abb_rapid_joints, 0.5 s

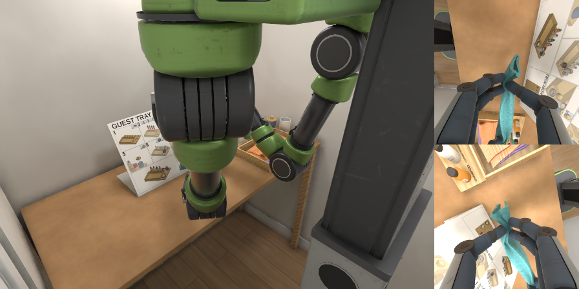R joints 0 10 126 -12 -97 -168, 515 -246 191, 0 -1 -100, -95 31 0, 1, tips 0 -8 141, 12 11 145, -12 10 145. L joints -39 22 108 -24 -95 -151, 516 -69 191, 0 0 -100, 100 -1 0, 0, tips 0 7 142, 12 -10 145, -12 -9 145. Torso joints 638. Base. Camera -172 442 677, 63 -60 -50, -69 -72 -2
T_ROB_R: MoveAbsJ [0.4,9.5,126.2,-11.8,-97.0,-167.8], vmax, fine, tool0;
T_ROB_R: g_MoveTo 1.2;
T_ROB_R: Set_thumb [0.0,-8.2,141.2];
T_ROB_R: Set_index [11.5,10.6,145.2];
T_ROB_R: Set_middle [-11.5,9.6,144.7];
T_ROB_L: MoveAbsJ [-38.6,21.9,107.6,-23.5,-95.4,-151.2], vmax, fine, tool0;
T_ROB_L: g_MoveTo 0.0;
T_ROB_L: Set_thumb [0.0,7.4,141.6];
T_ROB_L: Set_index [11.5,-9.8,145.2];
T_ROB_L: Set_middle [-11.5,-9.2,145.2];
Set_torso [637.9];
Set_base [0.0,0.0,0.0];

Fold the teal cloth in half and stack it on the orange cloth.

T_ROB_R: MoveAbsJ [0.4,9.6,126.2,-11.8,-97.1,-167.7], vmax, fine, tool0;
T_ROB_R: g_MoveTo 0.0;
T_ROB_R: Set_thumb [0.0,7.6,133.0];
T_ROB_R: Set_index [11.5,-4.8,138.2];
T_ROB_R: Set_middle [-11.5,-5.7,137.5];
T_ROB_L: Set_thumb [0.0,-8.8,133.1];
T_ROB_L: Set_index [11.5,6.8,137.1];
T_ROB_L: Set_middle [-11.5,7.4,137.1];
Set_base [-0.3,-133.5,0.0];
